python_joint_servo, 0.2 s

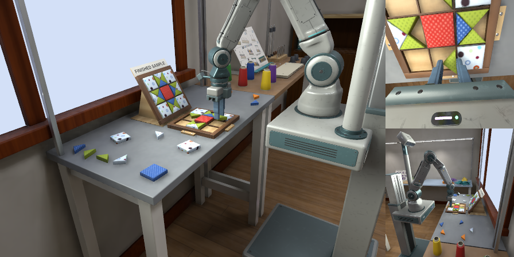R joints -5 24 27 132 -22 28 47, 381 179 885, 0 1 -100, 5 -100 -1, 27. Torso joints 516. Base. Camera -170 1061 1300, 56 -72 -41, -80 -60 -4
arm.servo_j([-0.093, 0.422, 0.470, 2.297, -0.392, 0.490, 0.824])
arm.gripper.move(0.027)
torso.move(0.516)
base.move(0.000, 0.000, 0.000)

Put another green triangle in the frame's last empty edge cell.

arm.servo_j([-0.111, 0.441, 0.450, 2.299, -0.410, 0.469, 0.839])
arm.gripper.move(0.021)
